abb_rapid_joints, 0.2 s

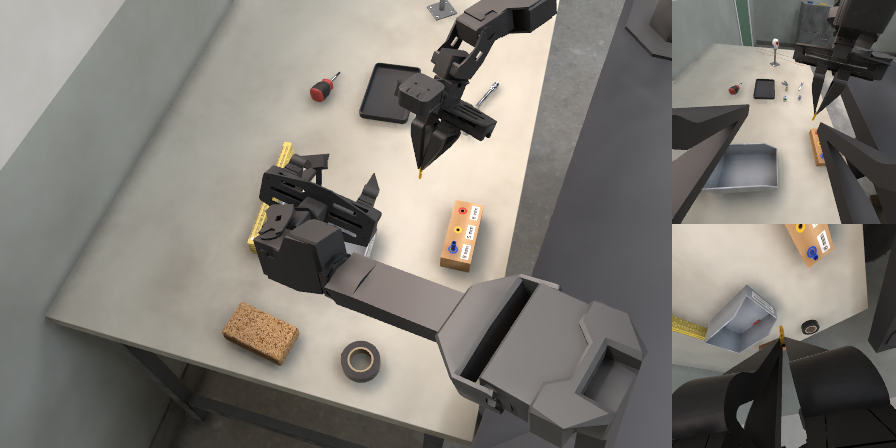R joints 58 41 55 12 52 -21, 377 95 204, 14 53 -84, -96 27 1, 3. L joints 12 10 105 71 67 63, 443 208 287, 5 -90 -44, -99 2 -14, 66. Camera 188 636 938, 30 -45 -84, -90 -43 -10
T_ROB_R: MoveAbsJ [57.7,41.1,55.0,12.0,52.4,-21.1], vmax, fine, tool0;
T_ROB_R: g_MoveTo 3.5;
T_ROB_L: MoveAbsJ [11.9,10.1,105.3,71.4,66.7,62.9], vmax, fine, tool0;
T_ROB_L: g_MoveTo 65.7;

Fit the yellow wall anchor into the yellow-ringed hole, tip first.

T_ROB_R: MoveAbsJ [61.6,40.7,60.0,5.7,51.6,-9.7], vmax, fine, tool0;
T_ROB_R: g_MoveTo 0.0;
T_ROB_L: MoveAbsJ [11.5,9.8,105.4,71.1,67.3,63.0], vmax, fine, tool0;
